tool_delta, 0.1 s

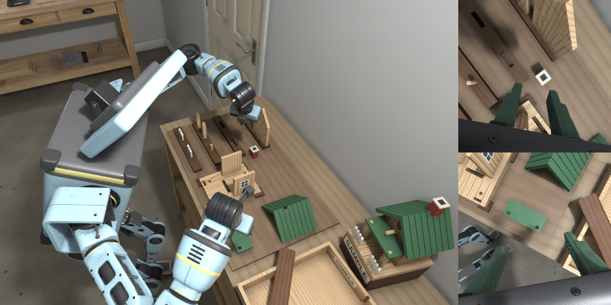R 24 834 480, 17 93 34, 90 0 -44, 80. L 74 857 964, 13 94 32, 92 1 -40, 35. Base. Camera 1923, 0 73 68, 100 0 0

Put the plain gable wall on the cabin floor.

R500500500 L517503506511500470500 B500500500
